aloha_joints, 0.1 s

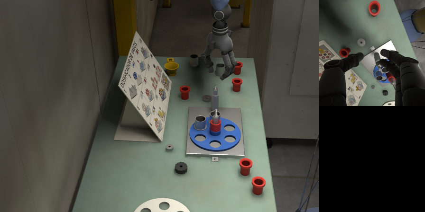R joints 101 55 -115 131 -73 -6 26, 549 -291 995, 0 1 -100, -74 67 1, 45, tips 0 -34 176, 15 33 178, -15 33 178. Torso joints 823. Base. Camera 763 1291 2009, 2 -80 -60, -100 0 -3
[1.759, 0.963, -2.006, 2.288, -1.282, -0.099, 0.454, 0.29, 0.000, -0.034, 0.176, 0.015, 0.033, 0.178, -0.015, 0.033, 0.178, 0.823, 0.000, 0.000, 0.000]

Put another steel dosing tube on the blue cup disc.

[1.775, 1.061, -2.032, 2.288, -1.297, -0.105, 0.391, 0.29, 0.000, -0.034, 0.176, 0.015, 0.032, 0.178, -0.015, 0.033, 0.178, 0.819, 0.000, 0.000, -0.001]
